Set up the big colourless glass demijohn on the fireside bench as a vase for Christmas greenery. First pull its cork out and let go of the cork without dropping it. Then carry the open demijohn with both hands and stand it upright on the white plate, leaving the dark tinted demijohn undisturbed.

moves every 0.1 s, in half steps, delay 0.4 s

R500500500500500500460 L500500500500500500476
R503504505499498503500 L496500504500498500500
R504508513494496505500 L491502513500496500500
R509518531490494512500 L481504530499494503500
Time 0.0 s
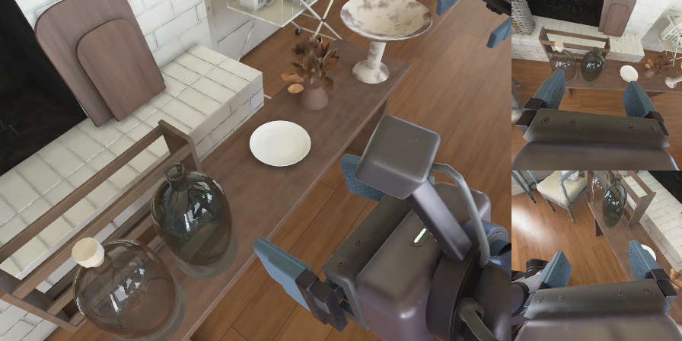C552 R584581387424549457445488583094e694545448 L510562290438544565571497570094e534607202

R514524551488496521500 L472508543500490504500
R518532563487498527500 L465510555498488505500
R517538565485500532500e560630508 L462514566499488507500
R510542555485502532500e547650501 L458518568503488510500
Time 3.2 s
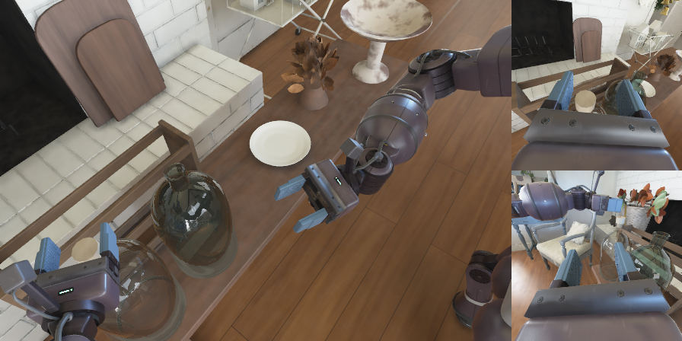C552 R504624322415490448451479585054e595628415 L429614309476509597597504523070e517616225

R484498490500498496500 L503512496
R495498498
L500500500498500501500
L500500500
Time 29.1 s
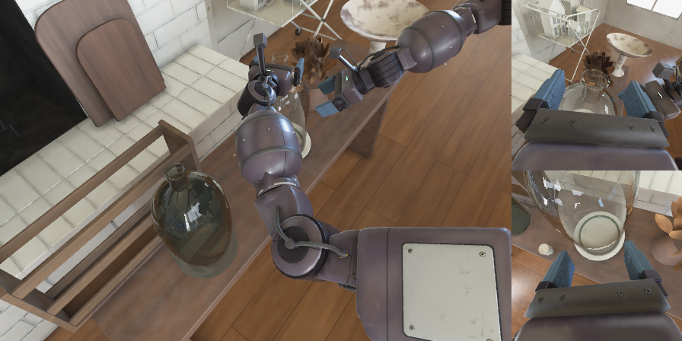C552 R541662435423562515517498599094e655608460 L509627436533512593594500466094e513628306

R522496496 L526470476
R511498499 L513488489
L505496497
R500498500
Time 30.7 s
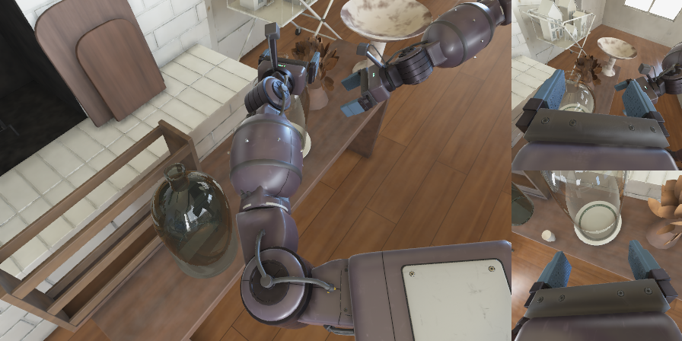C552 R554658432423562515517498599094e665604461 L516614422534512593594499466094e505620293

done
